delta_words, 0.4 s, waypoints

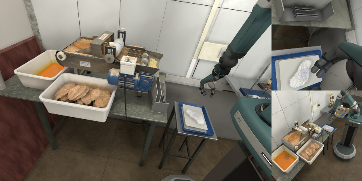R 491 496 684, 34 90 -26, -42 39 82, 32, tips 16 23 124, 21 69 125, 4 70 125. Base. Camera 1465, 7 60 79, 99 -12 0

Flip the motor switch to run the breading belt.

R left 58 up 102 near 14 tipnear 1 cw 7 tipleft 4 close 2t500501501i500500501m500500501 B500500500
